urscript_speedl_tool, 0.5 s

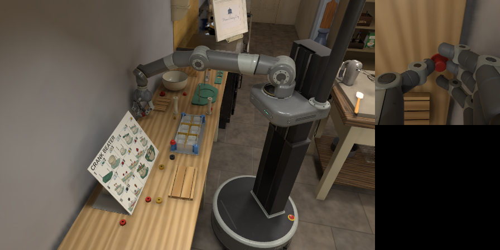R -271 968 1394, -5 100 1, -98 -5 21, 16, tips 0 -16 174, 30 9 175, 0 23 179, -30 9 175. Base. Camera 1036, 1 61 79, 100 -1 0

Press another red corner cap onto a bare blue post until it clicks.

speedl(in_tool([-0.027, -0.073, -0.189, 0.00, 0.01, -0.09]), a=5)
rq_move(253)
set_thumb([0.000, -0.009, 0.005])
set_index([0.000, 0.006, 0.002])
set_middle([0.000, 0.004, 0.001])
set_ring([0.000, 0.005, 0.002])
set_base([0.000, 0.000, 0.000])
